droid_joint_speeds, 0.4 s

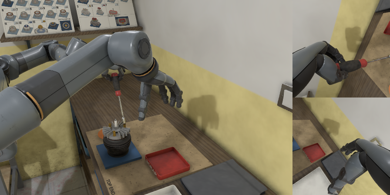R joints 69 111 -45 119 112 -65 13, 515 -335 418, 0 1 -100, 94 35 0, 96, tips 17 -13 122, 29 106 123, 6 107 125, -18 107 121. L joints 80 58 -63 131 44 -102 55, 543 92 362, 29 46 -84, -94 31 -15, 20, tips 17 -27 123, 25 -66 125, 6 -62 125, -14 -43 56. Torso joints 722. Base. Camera 223 -862 738, 40 81 -43, 89 -45 -2

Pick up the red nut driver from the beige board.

[0.00, 0.00, 0.00, 0.00, 0.00, 0.00, 0.00, 0.00, 0.000, 0.000, 0.000, 0.000, 0.000, 0.000, 0.000, 0.000, 0.000, 0.000, 0.000, 0.000, -0.05, 0.00, -0.04, 0.02, -0.06, 0.04, 0.01, 0.94, 0.000, 0.000, 0.000, 0.000, 0.000, 0.000, 0.000, 0.000, 0.000, 0.000, 0.000, 0.000, 0.000, 0.000, 0.000, 0.000]
